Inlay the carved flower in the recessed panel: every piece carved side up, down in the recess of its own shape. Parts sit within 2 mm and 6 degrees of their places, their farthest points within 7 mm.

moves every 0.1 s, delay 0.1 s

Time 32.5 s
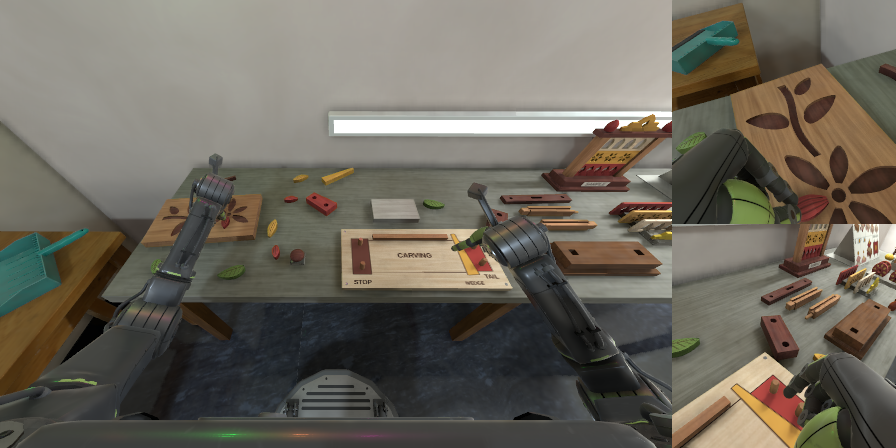C549 R585616335484592537592500539047t515504625i515589626m506544574r490540566l478539560e608609252 L409631369506591541599489508000t514462625i517450625m507457572r490459563l478461557e413610281 E500549

Lt501495499
L499497498t501495498i501503499
L497490496500499501500t501502499i500497500
L492485491t501513500i498482502m500500501r500500501l501500501
L483487480500497502500t501520500i498478500m500500502
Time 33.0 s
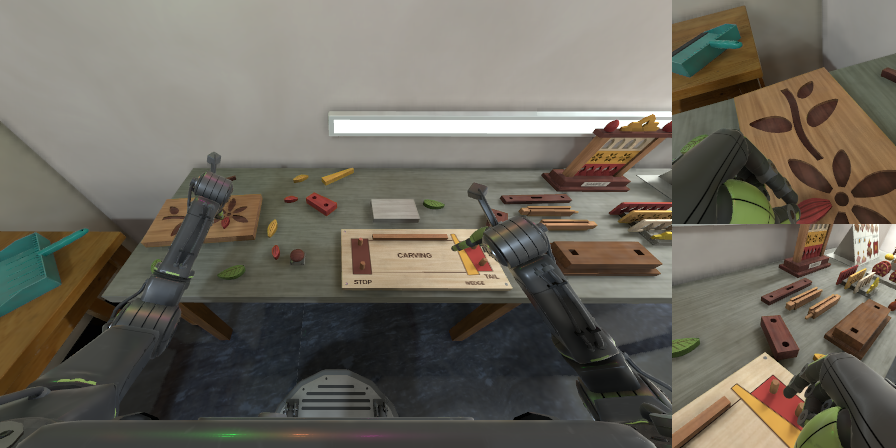C549 R585616335484592537592500539047t515504625i515589626m506544574r490540566l478539560e608609252 L408629368505591541599490509000t514462624i517447626m507457572r490459565l478461558e413609281 E500549

L475493470500496502500i498482499r500500501e479502479
L470497464500495503500t500509500l500500501e475503473
L467499461499494504500
L466499460499494504500i499500500
L466498460499494503500i500501500
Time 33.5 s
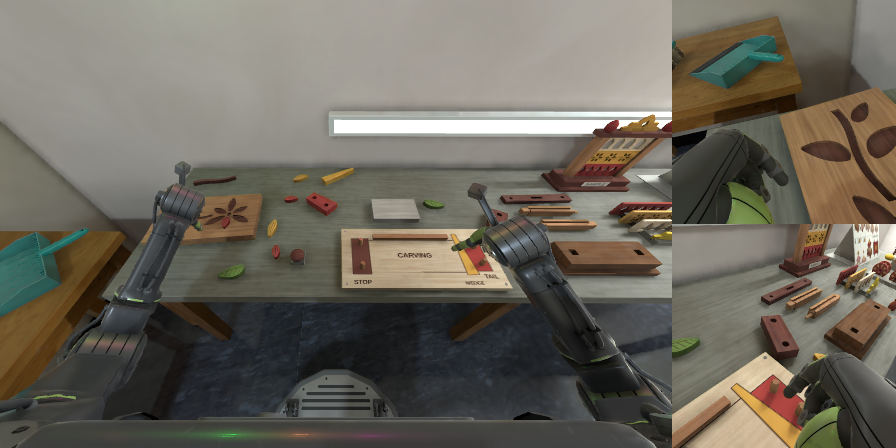C549 R585616335484592537592500539047t515504625i515589626m506544574r490540566l478539560e608609253 L392626351496591540598496518024t515480624i515426625m507457574r490459566l479461560e402611270 E500549

L467499461499494503500t500499500
L468501461499494504500e480496465
L470506464498495504500
L474512470499496503500
L484517482499497501500
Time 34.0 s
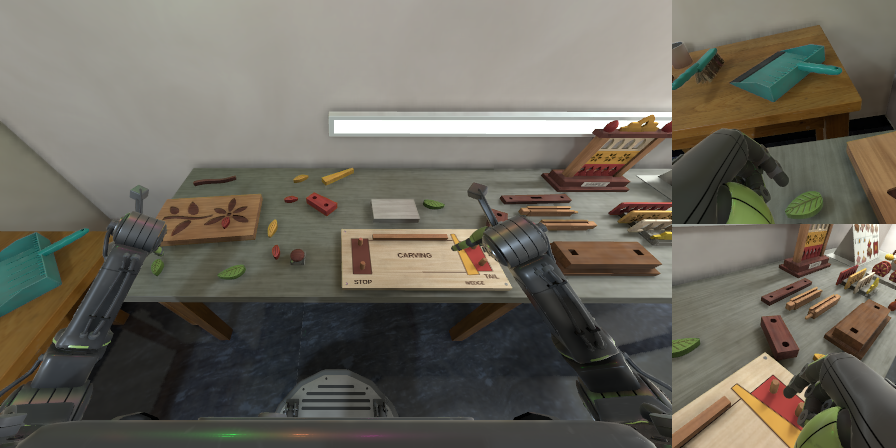C549 R585616335484592537592500539047t515504625i515589626m506544574r490540566l478539560e609609253 L374628330487592538596502528023t515480624i515427625m507457574r490459566l479461560e391610250 E500549

L493518492
L498511498500499501500
hold
hold
L500500500
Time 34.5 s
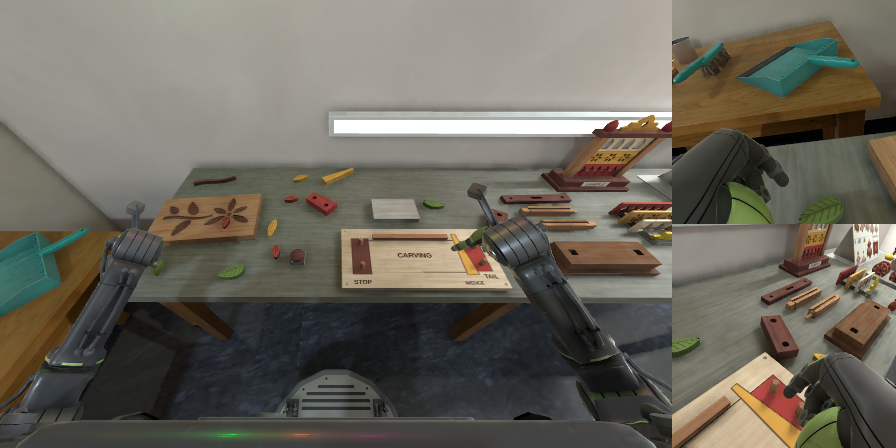C549 R585616335484592537592500539047t515504625i515589626m506544574r490540566l478539560e608609253 L371635327485592537595504530023t515480624i515427625m507457574r490459566l479461560e391611244 E500549

L498503507
L496508514
L496514516
L496519514500501500500e503501508
L498518508
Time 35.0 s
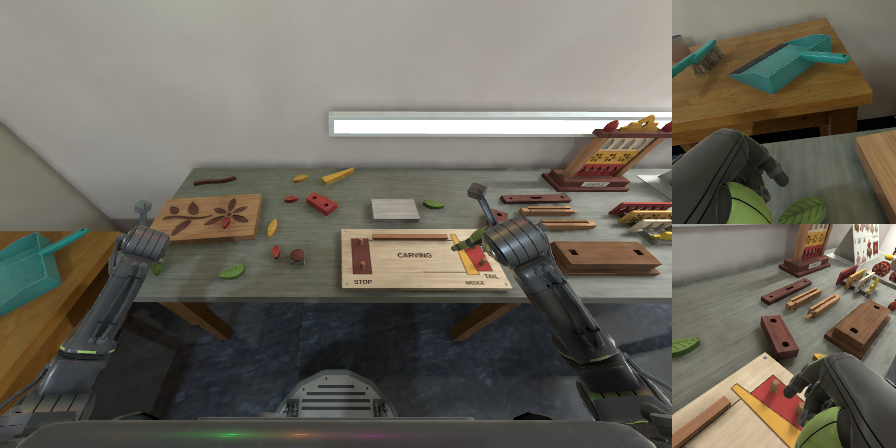C549 R585616335484592537592500539047t515504625i515589626m506544574r490540566l478539560e608609253 L369640332485592537595504530023t515480624i515427625m507457574r490459566l479461560e393612247 E500549

L499514502500500500500
L500507499
hold
L501499499
hold
hold
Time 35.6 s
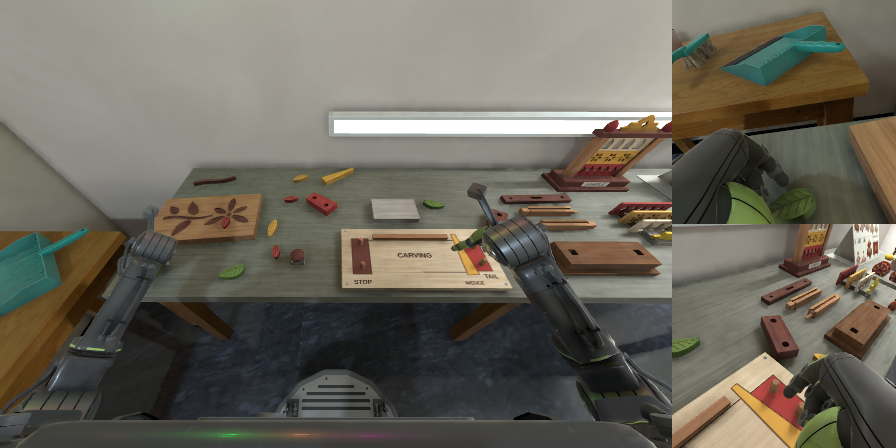C549 R585616335484592537592500539047t515504625i515589626m506544574r490540566l478539560e608609253 L369645334485592537595504530023t515480624i515427625m507457574r490459566l479461560e394613248 E500549

hold
Lt500495500i500505500
hold
Lt500495500i500505500
Lt500496500i500505500
Lt500496500i500505500
Lt500496500i500505500
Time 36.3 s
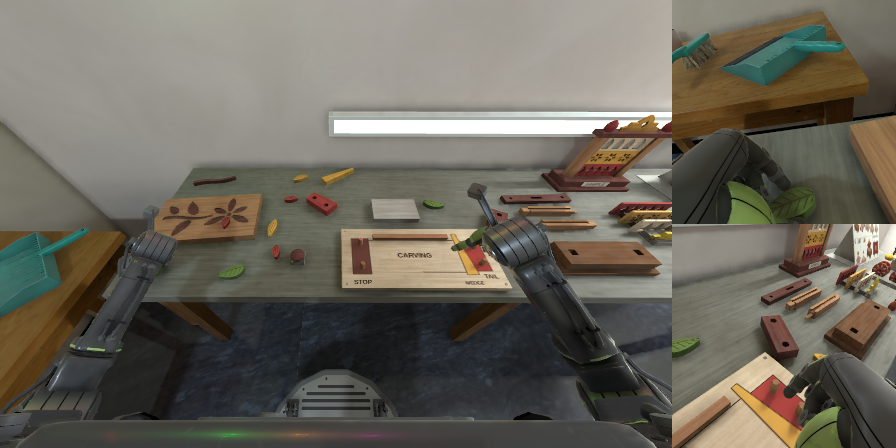C549 R585616335484592537592500539047t515504625i515589626m506544574r490540566l478539560e608609253 L369645334485592537595504530014t515474624i515433625m507457574r490459566l479461560e394613248 E500549

Lt500499500i500501500
Lt501493498i501507498m500500499r500500499l500500499
Lt501487496i502513496m500500497r500500497l501500497
Lt502483495i503517495
Lt501484495m500500497r500500497l501499497
Lt501483495i502517494m500500497r500500497l501499497
Lm500500497
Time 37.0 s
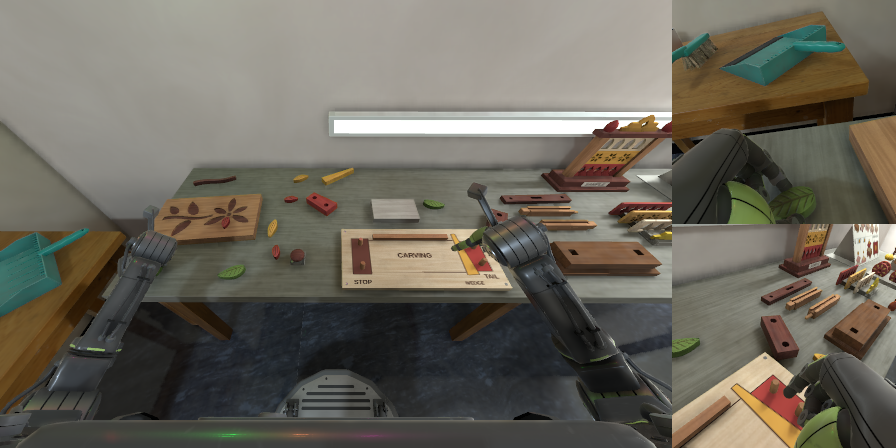C549 R585616335484592537592500539047t515504625i515589626m506544574r490540566l478539560e608609253 L369645334485592537595504530010t515471624i516436625m507457571r490459563l479461557e394613248 E500549

Lm500500497r500500497l500500498
hold
L500495500i503516495m500500497r500499497l500500498
L500487500
L501477499m500500497r500499498l500499498
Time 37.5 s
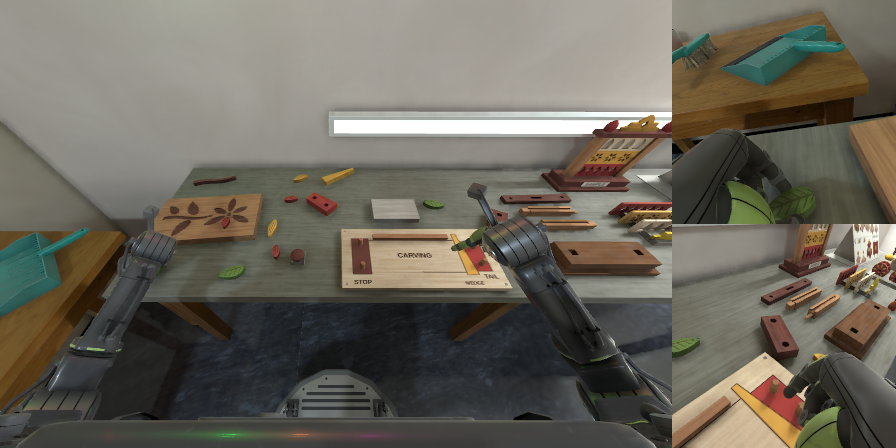C549 R585616335484592537592500539047t515504625i515589626m506544574r490540566l478539560e608609253 L369644334485592537595504530010t515471624i515436625m507456567r490459559l479460553e394613248 E500549

L502468499
L506463499e493491509
L515461500t502483495m500499499r499499499l500499499e495491513
L518468500
L516481499
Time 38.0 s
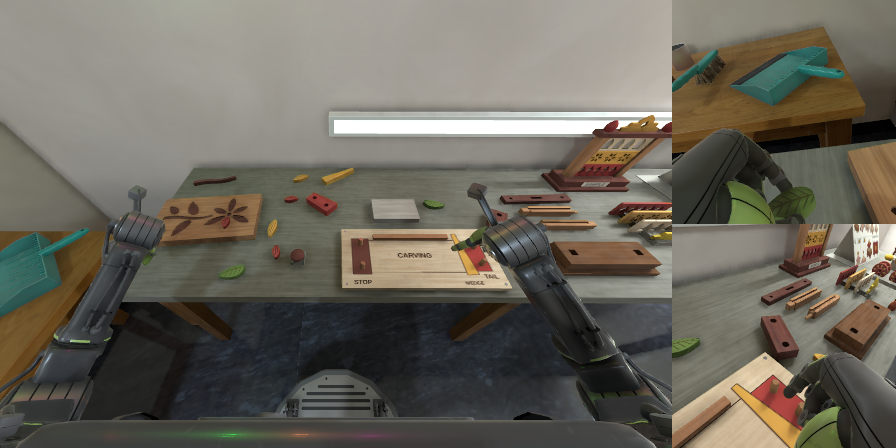C549 R585616335484592537592500539047t515504625i515589626m506544574r490540566l478539560e609609253 L372628334485592537595504530010t515471624i516436625m507456564r490458556l478459551e391609252 E500549

L514489503501501500500e516512510
L512491505502502500500e549534517
L509496498500500500500e567540518
L505500494498498500500e545522510
Le515506503
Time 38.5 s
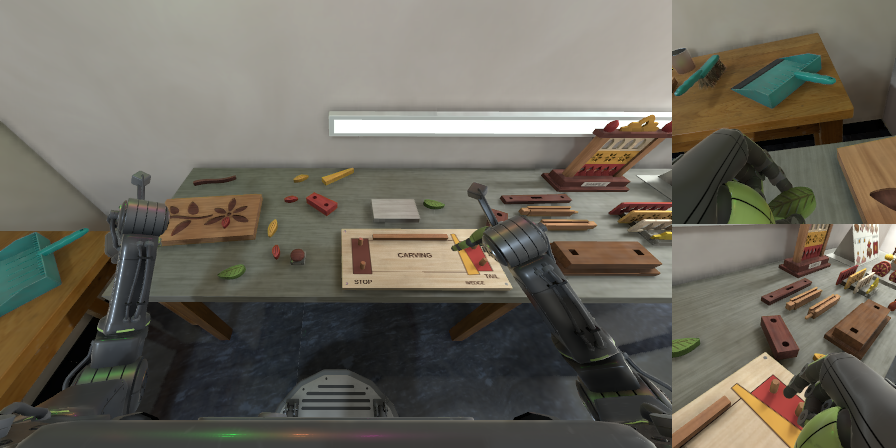C549 R585616335484592537592500539047t515504625i515589626m506544574r490540566l478539560e609609253 L380621335486591538596503529010t515471624i516436625m507455563r490458556l478458551e409620260 E500549

hold
hold
hold
hold
B502503500
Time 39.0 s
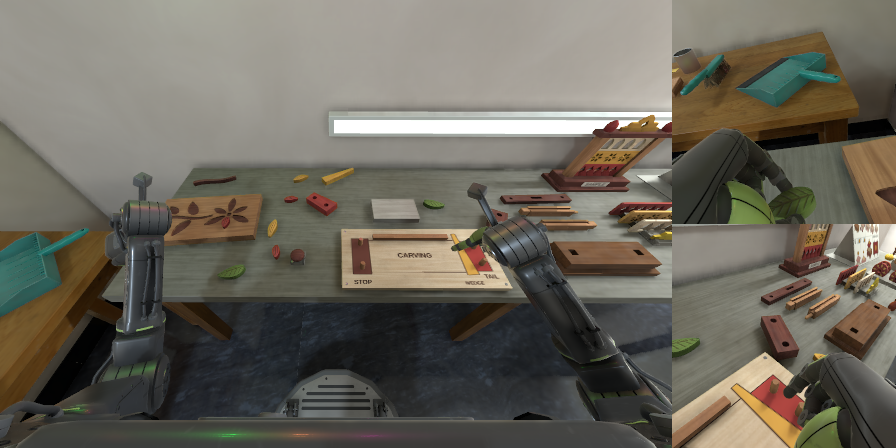C549 R585616335484592537592500539047t515504625i515589626m506544574r490540566l478539560e608609253 L380621334485592537595503530010t515471624i516436625m507455563r490458556l478458551e412621261 E500549

B508509500
B515517500
B522526500
B529533500
B534539500
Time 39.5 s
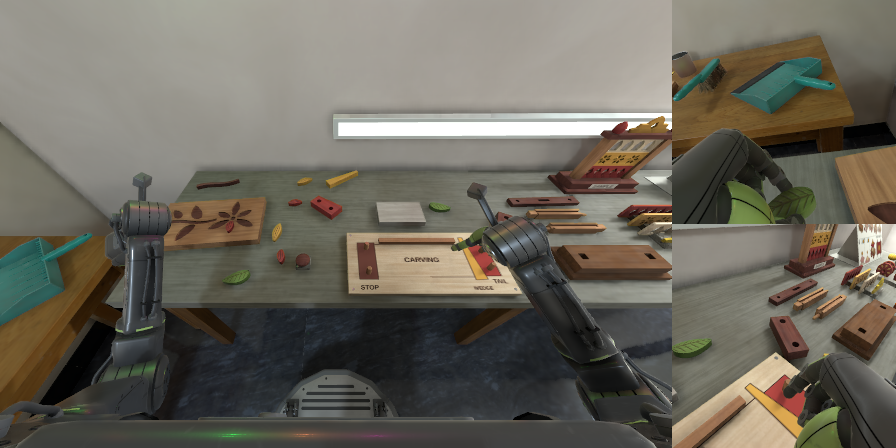C549 R584616335484591537592500539047t515504625i515589626m506544574r490540566l478539560e607609254 L379620334485592537595504530010t515471624i516436625m507455563r490458556l478458551e411621262 E500549

B538543500
Lt503483495r500499500 B541547500
B542549500
B543549500
B542548500
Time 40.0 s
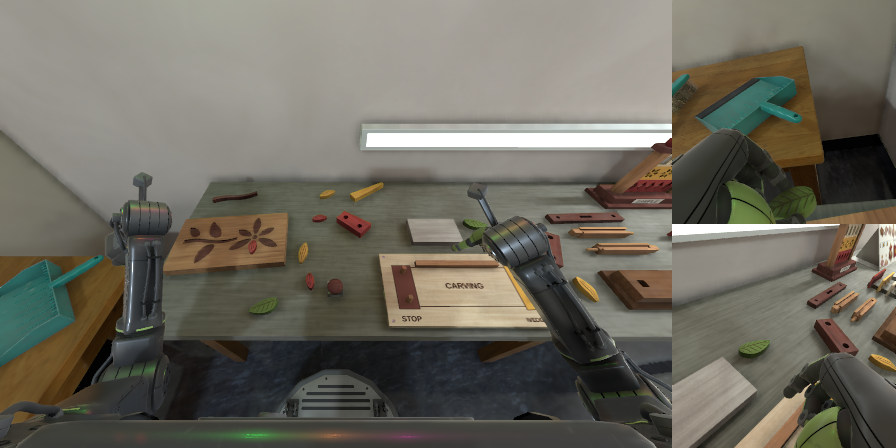C549 R585616335484592537592500539047t515504625i515589626m506544574r490540566l478539560e608609253 L380621334485592537595504530010t516471624i516436625m507455563r490457556l478458551e412621261 E500549

B540546500
B537543499
B533538499
B528532500
B522525500
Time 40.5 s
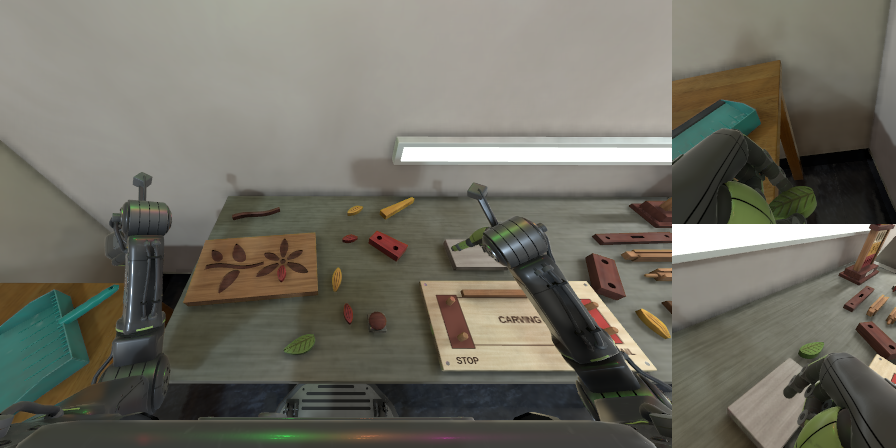C549 R585616335485592537592500539047t515504625i515589626m506544574r490540566l478539560e609609252 L380621334486592537595503530010t516471624i516436625m507455563r490457556l478458551e413621260 E500549

B515517500
B507509500
hold
hold
hold
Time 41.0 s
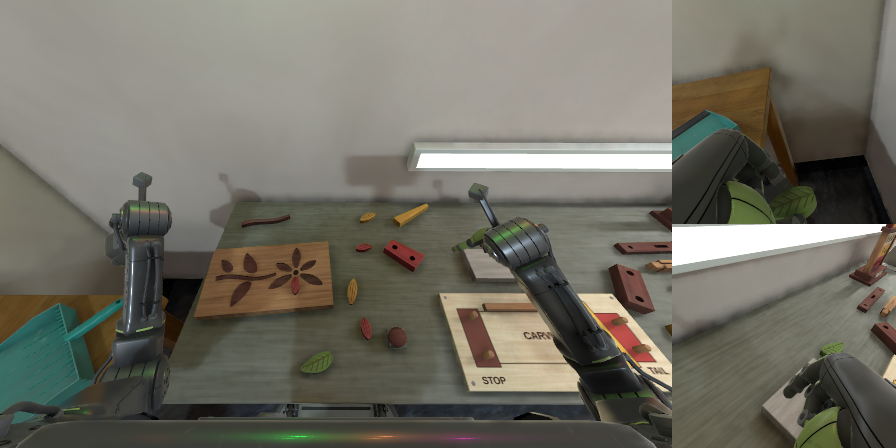C549 R586616334485592537592500539047t515504625i515589626m506544574r490540566l478539560e609609251 L380621333485592537595503530010t516471624i516436625m507455563r490457556l478458551e413621260 E500549

hold
hold
hold
hold
hold
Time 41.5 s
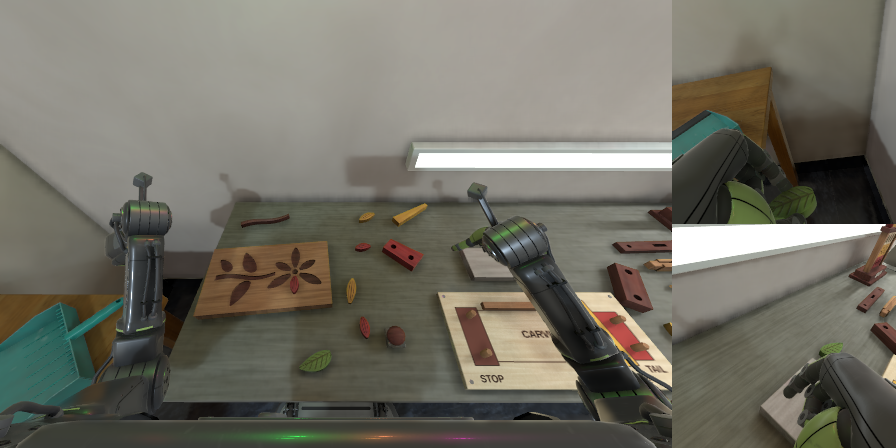C549 R585616335484592537592500539047t515504625i515589626m506544574r490540566l478539560e608609253 L380621334485592537595503530010t516471624i516436625m507455563r490457556l478458551e412621261 E500549

L502499499500504500500
L504499499500508500500
L506500499500511500500
L507500499501514500500
L508500499501517500500
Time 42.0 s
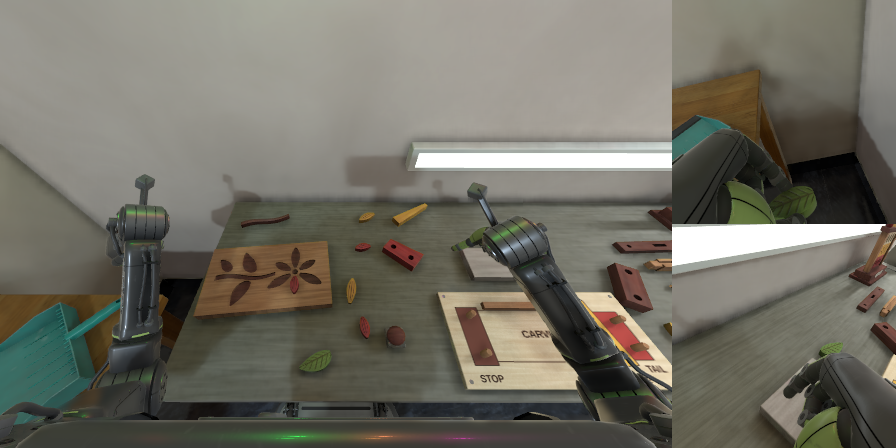C549 R585616335484592537592500539047t515504625i515589626m506544574r490540566l478539560e608609253 L381621334489592538598503520010t516471624i516436625m507455563r490457556l478458551e412622258 E500549

L508500499500518500500
L509500499500518500500
L509500499501519500500e490499480
L509500499501519500500
L509500499500518500500
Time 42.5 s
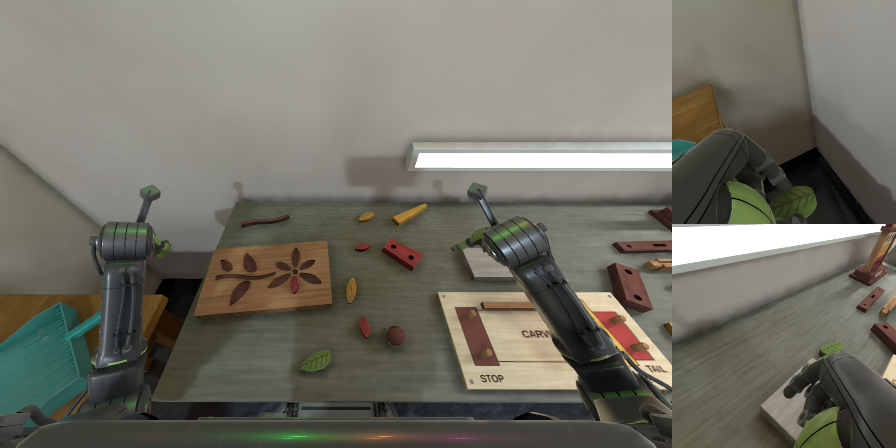C549 R585616335484592537592500539047t515504625i515589626m506544574r490540566l478539560e608609253 L387622334503592540599503485010t516471624i516436625m507455563r490457556l478458551e408623248 E500549

L509501500500518500500
L509501500501518500500
L509500500501518500500
L509500500500519500500
L509500500500519500500
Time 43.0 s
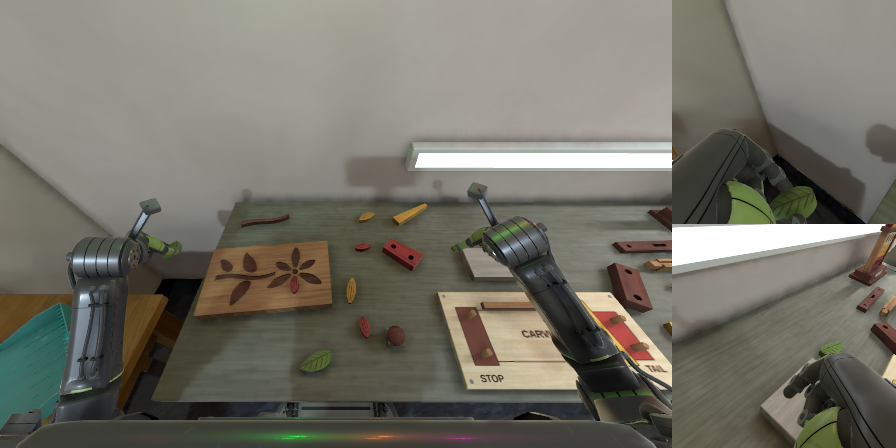C549 R585616335484592537592500539047t515504625i515589626m506544574r490540566l478539560e608609253 L392623334517591537588503452010t516471624i516436625m507455563r490457556l478458551e404621240 E500549

L509501500500518500500e488492488
L509501500500518500500
L509501500500518500500
L509500500501518500500
L509500500501518499500
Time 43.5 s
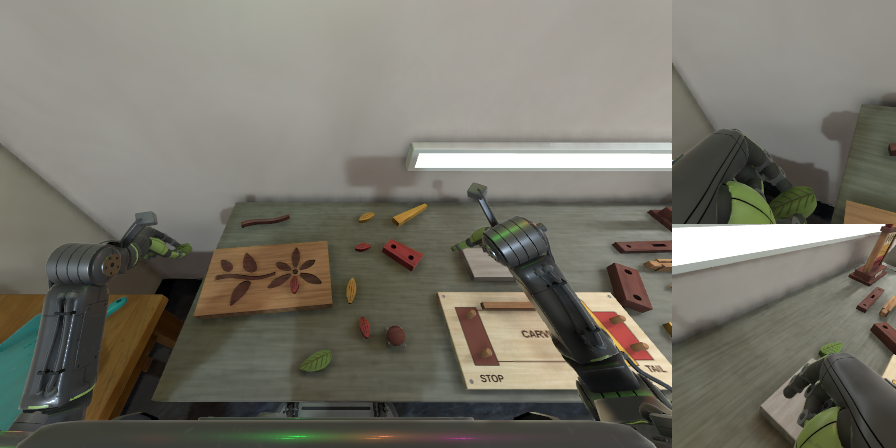C549 R585616335484592537592500539047t515504625i515589626m506544574r490540566l478539560e608609253 L398624334529591529566503425010t516471624i516436625m507455563r490457556l478458551e398617234 E500549

L509500501500518499500
L510500501500519500500
L510501501500519500500
L510501500500518500500
L510500500500518500500
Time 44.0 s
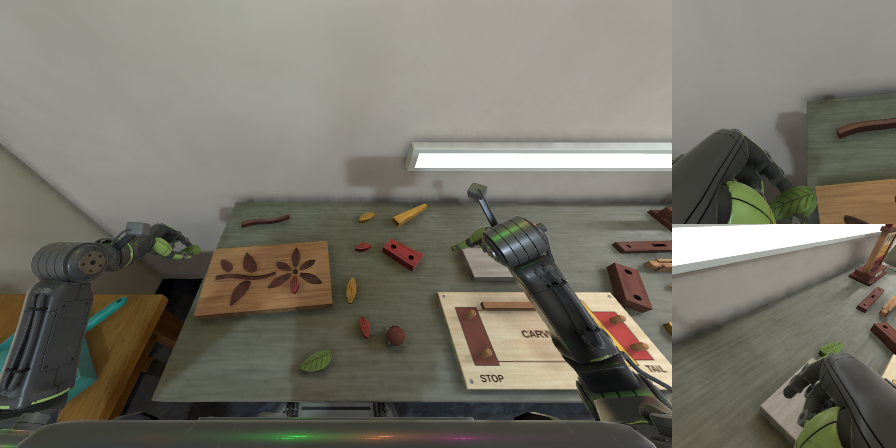C549 R585616335484592537592500539047t515504625i515589626m506544574r490540566l478539560e608609253 L403624334538591517535503406010t516471624i516436625m507455563r490457556l478458551e392613233 E500549

L510500501500518500500
L510500501500518500500
L510500501500518499500
L509500501500518499500
L510501501500518500500
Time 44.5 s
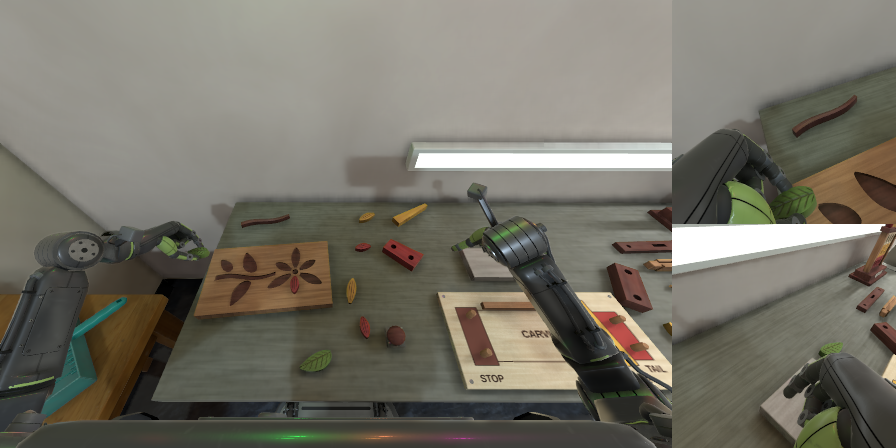C549 R585616335484592537592500539047t515504625i515589626m506544574r490540566l478539560e609609253 L409625333542591503501503400010t516471624i516436625m507455563r490457556l478458551e387608237 E500549

L510501500500518500500
L510500500500518500500
L511500501500518500500
L511500501500518500500
L510500500500518500500
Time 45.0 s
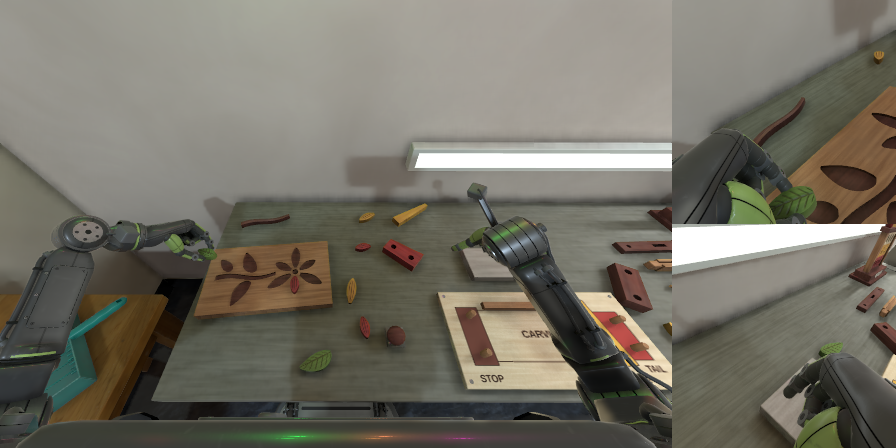C549 R585616335484592537592500539047t515504625i515589626m506544574r490540566l478539560e609609253 L415626333540591488466503406010t516471624i516436625m507455563r490457556l478458551e385605246 E500549

L510501500500518500500
L510502501500517500500
L510505501500515500500
L507513500500512500500
L505520499500508500500
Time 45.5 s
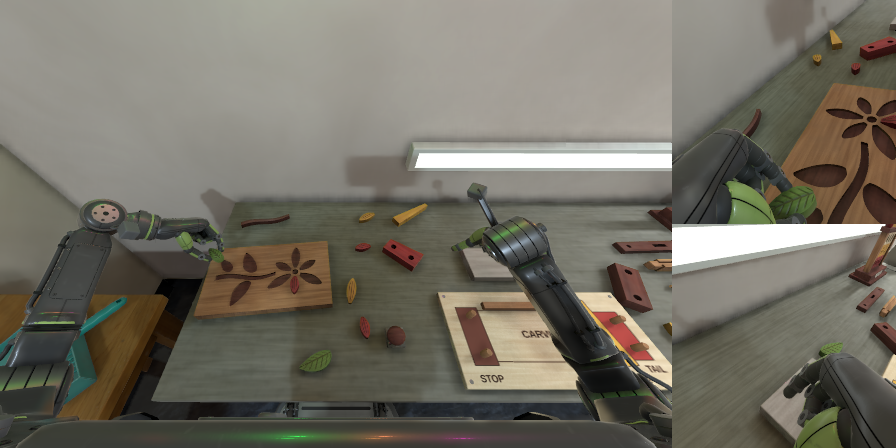C549 R585616335484592537592500539047t515504625i515589626m506544574r490540566l478539560e609609253 L420628333534591475437503422010t516471624i516436625m507455563r490457556l478458551e387603256 E500549

L503519499
L501514499
L500507499
hold
hold
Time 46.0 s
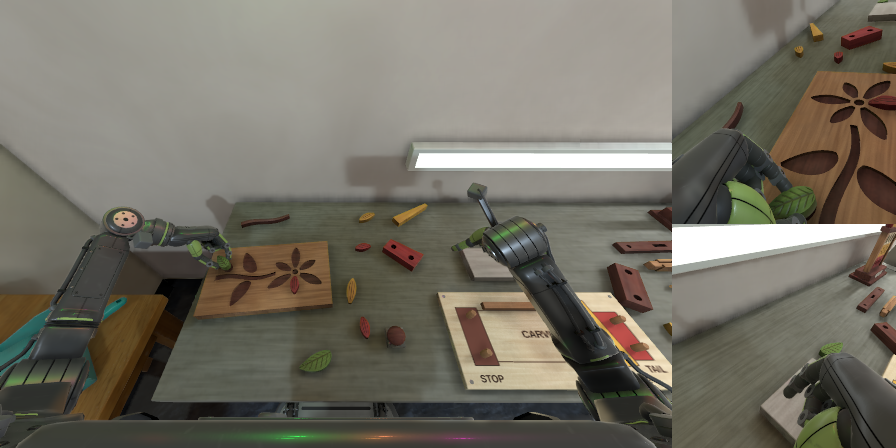C549 R585616335484592537592500539047t515504625i515589626m506544574r490540566l478539560e609609253 L421636333533591473432503427010t516471624i516436625m507455563r490457556l478458551e389606257 E500549

hold
L500501500501500500500
L501503501502501500500
L501503501
L501501500
L500500499
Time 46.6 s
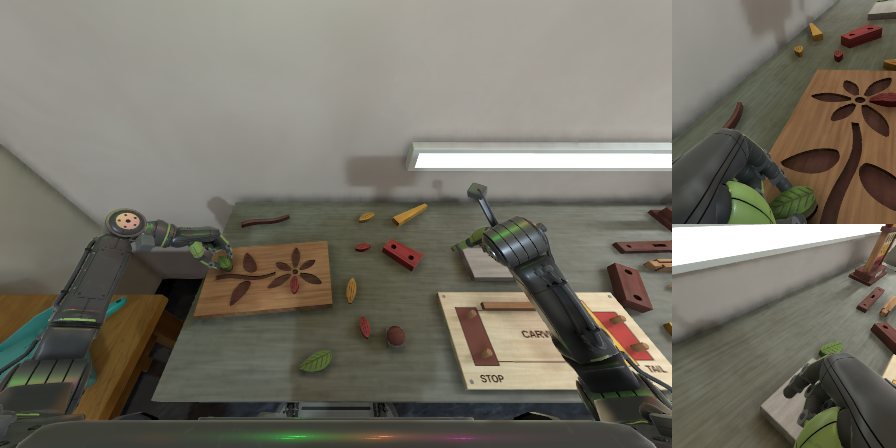C549 R585616335484592537592500539047t515504625i515589626m506544574r490540566l478539560e608609253 L421638334533591474431504428010t516471624i516436625m507455563r490457556l478458551e390606257 E500549

hold
hold
hold
L501500499
L501502499
L500503499
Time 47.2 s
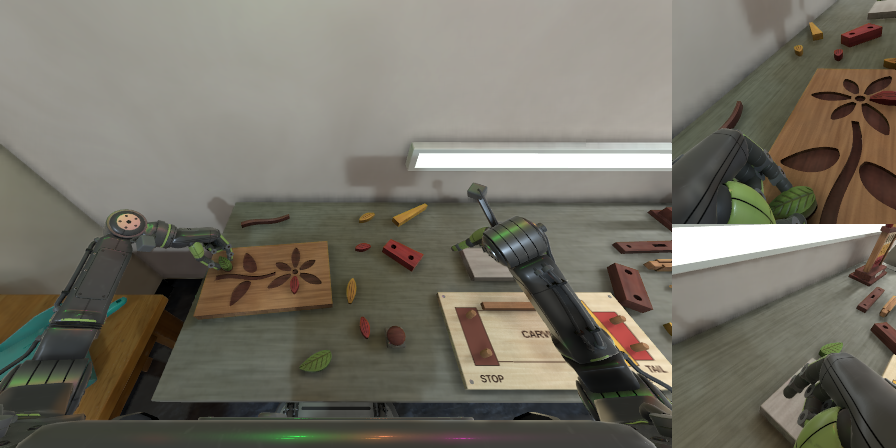C549 R585616335484592537592500539047t515504625i515589626m506544574r490540566l478539560e608609253 L422638333532591474431504428010t516471624i516436625m507455563r490457556l478458551e390606257 E500549

L500503500
L500504500
L500504499
hold
hold
L501501499t500492498i501509498
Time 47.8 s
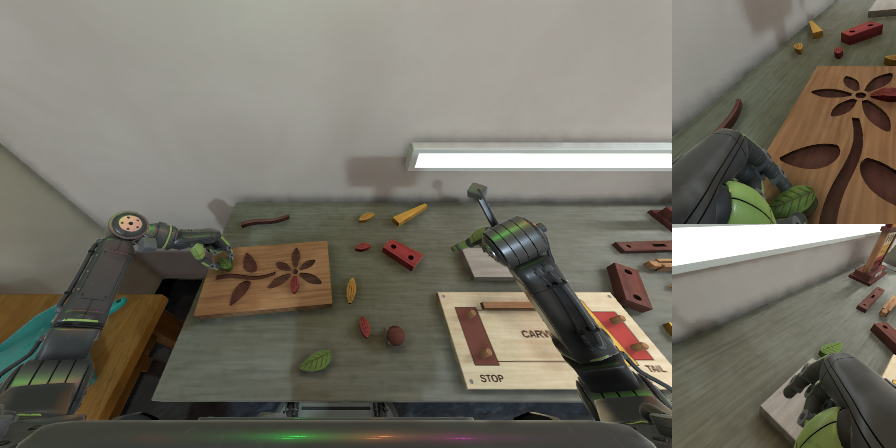C549 R585616335484592537592500539047t515504625i515589626m506544574r490540566l478539560e608609253 L421640334532591474431504428010t517471624i516436625m507455563r490457556l478458551e390607257 E500549

L500499499t500501500i500501500
L500497499t500502500i500498500
L500495499t500503500i500497500
L500490500
L500487500
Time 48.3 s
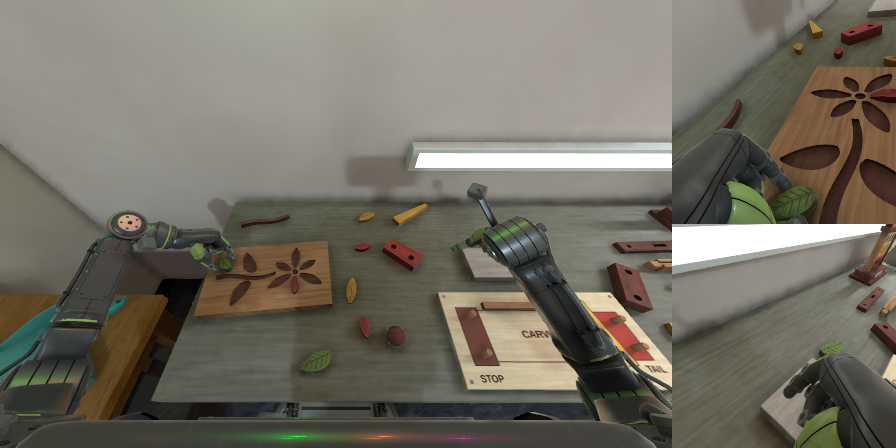C549 R585616335484592537592500539047t515504625i515589626m506544574r490540566l478539560e609609253 L421639333532591474431504428014t517473624i516433626m507455563r490457556l478458551e390606257 E500549

L500490499500500501500t500501500m500501505r500502503l500501504
Lt499501500i500499500m500500506r500501503l500501503
Lm499500506r500502506l501502505
Li499499500m499500506r500500504l501500503
Lt499495500i499506500m499501505r500501506l501501505
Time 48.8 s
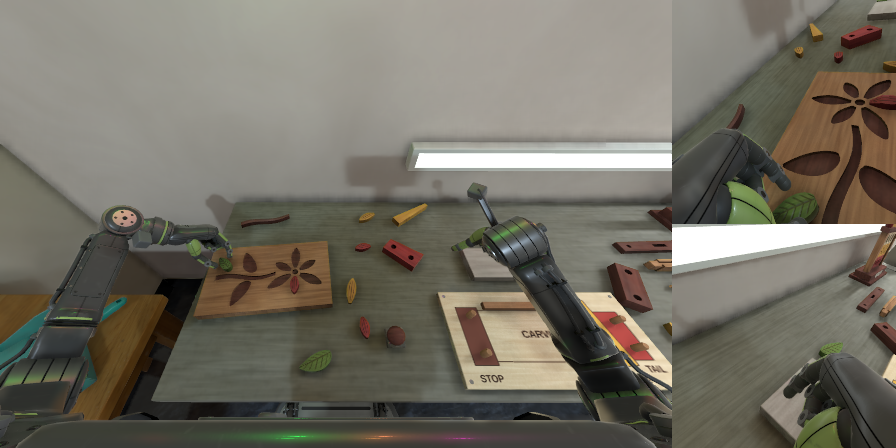C549 R585616335484592537592500539047t515504625i515589626m506544574r490540566l478539560e608609253 L421635333532591474431503428017t516475624i516432626m507456569r490459560l478460554e389605257 E500549

hold
L501500500i500507499
Lt500496500i501507499
Li501506500
L500499499500499500500t500496500
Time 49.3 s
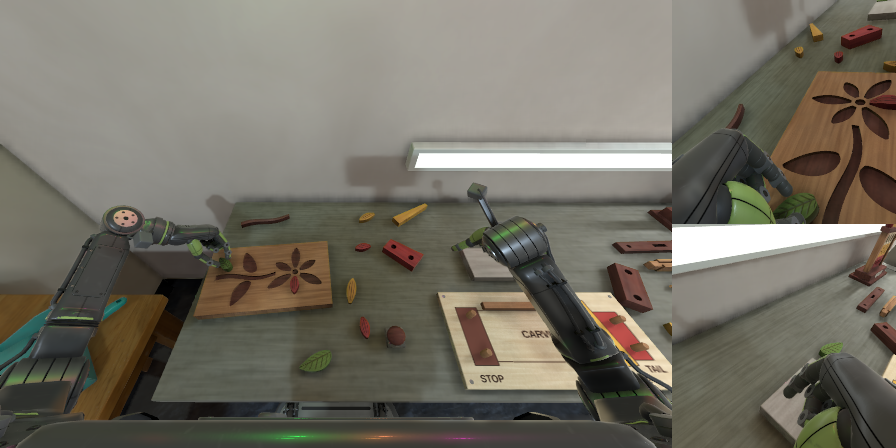C549 R585616335484592537592500539047t515504625i515589626m506544574r490540566l478539560e608609253 L421636334532591474431503428007t515470624i515439625m506457574r490460566l479461559e389605258 E500549

Lt500496500i500502500
L500499500t500496500
L501500500499500500500t500499500i500502500
L501501500t500495498i501508498m500500499r500500499l500500499
L500503499t500497499i501503499m500499500r501500500l500500501
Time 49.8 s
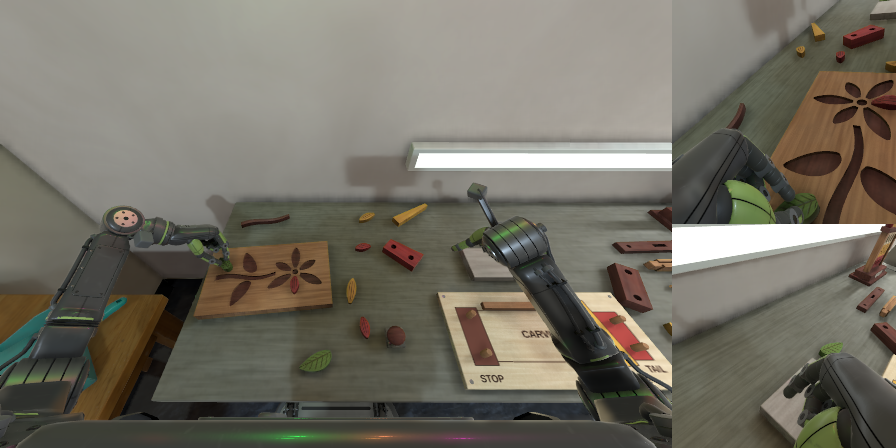C549 R585616335484592537592500539047t515504625i515589626m506544574r490540566l478539560e609609253 L421636334532591474432503427000t516464624i516444626m506457574r490460566l479461559e389605258 E500549

L500506498t500493498i501506498m500500499r500500499l500500499
L501509498t500489497i501508497m501500497r500500497l501500497
L501512498t500492498i501507497
L501516497t500492498i502507497m500500497r500500497
L501517497t499493498i501506498m500500497r500500497l501499498
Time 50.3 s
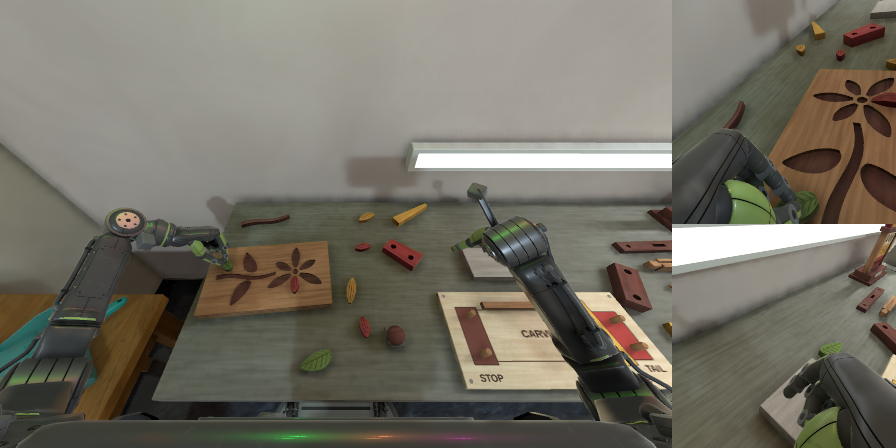C549 R585616335484591537592500539047t515504625i515589626m506544574r490540566l478539560e608609253 L421637334532591474432503427000t517460623i517449624m507457571r490460563l479461557e389606258 E500549

L502516497t498495498i500505498m500500497l501499498
L502507498t498495499i500504499m500500497r500500497l500499498
L501497500t498496499i500503499m500500497l500500498
L496488505m500500497r500499498l500500498
L492481508t499497499i500502499m500499498l500499499
